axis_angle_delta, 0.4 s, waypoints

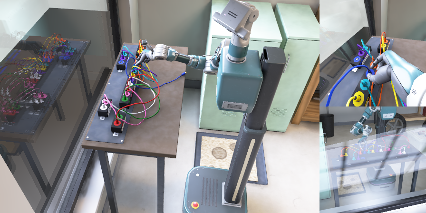R 571 -383 80, 67 14 -73, 16 -99 -5, 9, tips 15 29 124, 15 63 125, 6 43 74, -10 41 65, -21 39 59. Base. Camera 197 1061 1120, 12 -72 -69, -99 -16 0

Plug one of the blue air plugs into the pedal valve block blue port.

position: -1.0 -0.4 6.8; rotation: -0.23 0.88 0.41 6.7; gripper: 0.8; thumb: 0.0 0.0 0.0; index: 0.0 0.0 0.0; middle: 0.0 0.0 0.0; ring: 0.0 -0.1 0.1; little: 0.0 0.0 0.0
base: 0.0 0.0 0.0
